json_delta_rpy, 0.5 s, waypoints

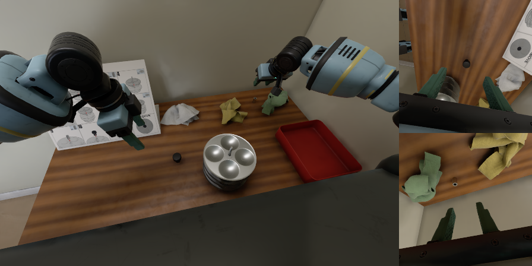R 654 -381 164, 54 -6 -84, 11 99 0, 41. L 432 96 225, 0 -17 -99, 100 0 0, 70. Base. Camera 154 -14 565, 58 -12 -80, -20 -98 0

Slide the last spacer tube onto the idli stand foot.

{"right": {"position": {"x": 47.4, "y": -39.1, "z": -92.1}, "rotation": {"roll": -0.4, "pitch": -3.2, "yaw": -3.6}, "grip": 0.32}, "base": {"forward": -0.2, "left": 0.2, "turn_left": 0.0}}
